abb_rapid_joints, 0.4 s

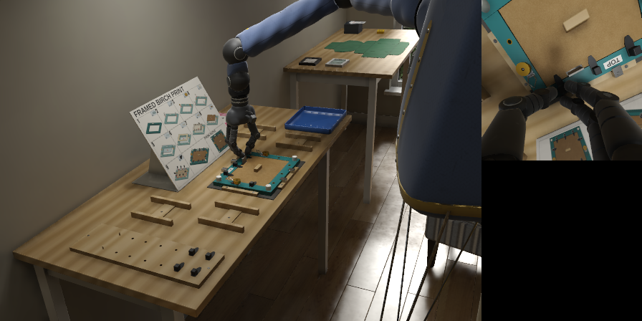R joints 93 64 -114 101 -68 -3 80, 682 -522 45, 0 0 -100, 70 72 0, 7, tips 0 -19 177, 15 14 178, -15 7 176. Torso joints 817. Base. Camera 228 1042 773, 26 -87 -43, -96 -26 -6
MoveAbsJ [92.6,64.5,-114.5,100.8,-68.1,-3.1,79.7], vmax, fine, tool0;
g_MoveTo 7.3;
Set_thumb [0.0,-19.4,176.5];
Set_index [15.2,13.7,178.3];
Set_middle [-15.2,7.1,176.3];
Set_torso [817.2];
Set_base [0.0,0.0,0.0];

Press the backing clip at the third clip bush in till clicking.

MoveAbsJ [92.5,67.3,-112.5,103.2,-64.6,-2.5,78.9], vmax, fine, tool0;
g_MoveTo 19.3;
Set_thumb [0.0,-22.4,176.5];
Set_index [15.2,20.4,178.2];
Set_middle [-15.2,19.1,177.4];
